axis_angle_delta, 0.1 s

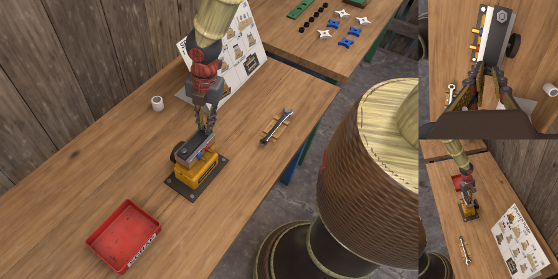R 540 -54 199, 0 0 -100, 100 -7 0, 16. Camera 354 503 902, 18 -58 -80, -96 -29 0

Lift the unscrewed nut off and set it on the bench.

position: -0.1 0.1 0.1; rotation: 0.00 0.00 1.00 29.0; gripper: 1.0
